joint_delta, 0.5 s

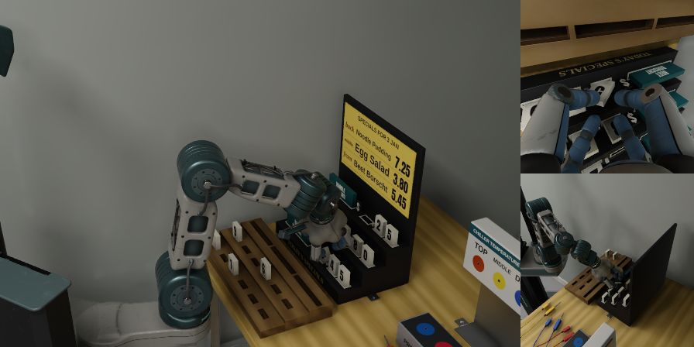R joints 53 -4 3 117 -37 37 -24, 530 -294 100, 52 14 -84, 85 3 53, 35, tips 0 -27 157, 27 0 157, 0 27 158, -27 0 157. Torso joints 537. Base. Camera -805 -851 1101, 76 42 -49, 49 -87 0

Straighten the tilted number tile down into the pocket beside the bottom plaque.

R499500520518517470473500t500500501i500500500m500500500r501500500 B500500500
